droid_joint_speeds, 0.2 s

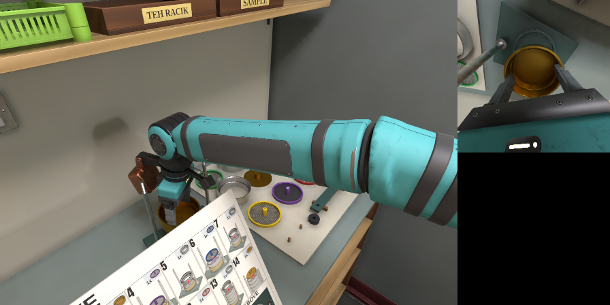R joints -22 11 92 2 72 -23, 736 276 908, 6 6 -100, -69 72 0, 82. Base. Camera 252 413 1407, 71 -43 -56, -54 -84 -3

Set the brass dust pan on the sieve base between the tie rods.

[-0.04, 0.04, 0.08, -0.08, 0.08, 0.37, 0.17, 0.000, 0.000, 0.00]
